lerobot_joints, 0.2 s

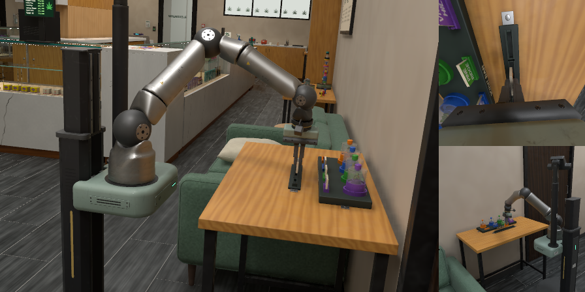R joints 122 -43 124 98 51 64 -108, 540 217 66, 0 18 -98, -100 -3 0, 5. Torso joints 439. Base. Camera 588 -1315 488, -20 95 -25, 97 22 6
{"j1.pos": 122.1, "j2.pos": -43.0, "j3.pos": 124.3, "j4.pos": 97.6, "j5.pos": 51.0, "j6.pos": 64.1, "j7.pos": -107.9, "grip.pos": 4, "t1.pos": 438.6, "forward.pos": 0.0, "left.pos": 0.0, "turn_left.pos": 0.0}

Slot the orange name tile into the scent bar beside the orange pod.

{"j1.pos": 121.6, "j2.pos": -45.1, "j3.pos": 124.2, "j4.pos": 89.9, "j5.pos": 50.4, "j6.pos": 68.4, "j7.pos": -102.1, "grip.pos": 0, "t1.pos": 438.5, "forward.pos": 0.0, "left.pos": 0.0, "turn_left.pos": 0.0}
